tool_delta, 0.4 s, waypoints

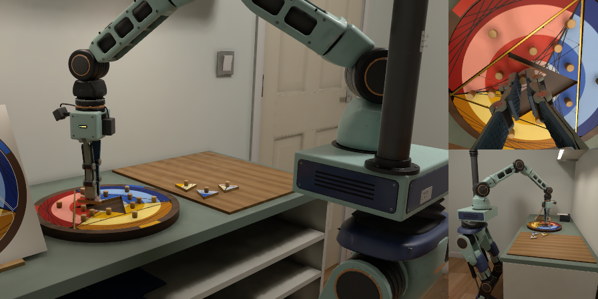R -289 345 1067, 0 100 0, 8 0 100, 10. Base. Camera 410, 1 22 98, 100 -4 0

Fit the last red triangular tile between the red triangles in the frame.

R501499507500501500496 B500500500
